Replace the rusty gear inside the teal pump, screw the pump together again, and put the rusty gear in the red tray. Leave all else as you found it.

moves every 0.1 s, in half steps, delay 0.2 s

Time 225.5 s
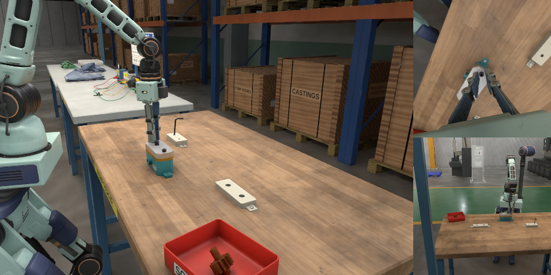C518 R457583509500600500525500597019e390462484

hold
R500500500500508500490
R500500500500548500500
R500500500500592500500
R501502502500614500496
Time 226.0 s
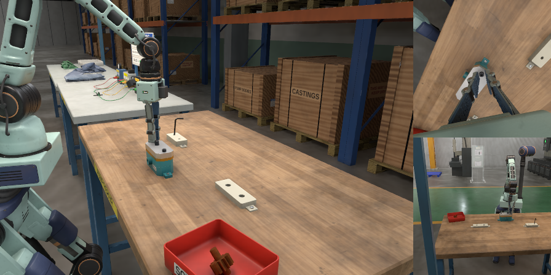C518 R457584509500600500525500597017e390462484

R501502502500618500500
R501502502500616500500
R502502503500618500500
R502502503500616500500
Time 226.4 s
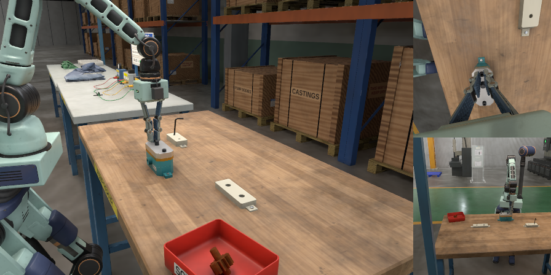C518 R457583509500600500585500552011e390462486

R502502503500614500500
R504502505499614498500
R505502504499616498500
R505502504500618497500
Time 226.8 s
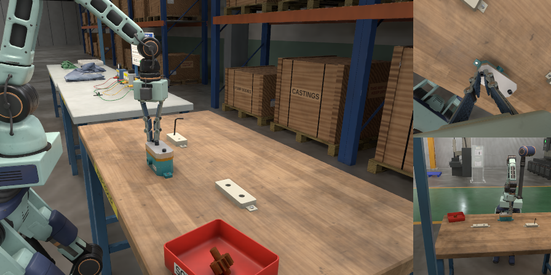C518 R457584509499600500595500468011e390462487

R505502504500616497500
R507502502500616497500
R507502502500616497500
R507502502500614497500
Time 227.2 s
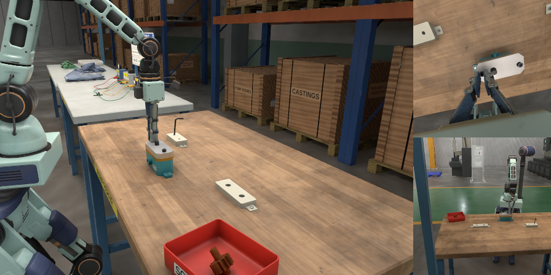C518 R456584509499600499536500407011e389462489

R506502501500616497500
R507502500499618498500
R507502500499618498500
R506502498499616498500
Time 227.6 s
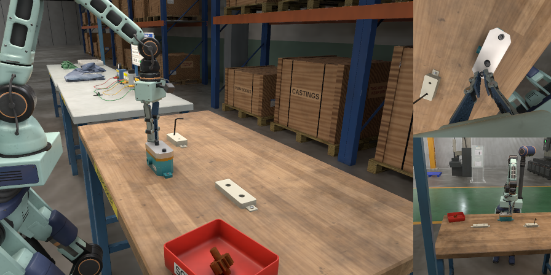C518 R456584509499600500453500412011e389462490

R506502498499618498500
R504502499499616498500
R503502498499616498500
R503502498497616500500
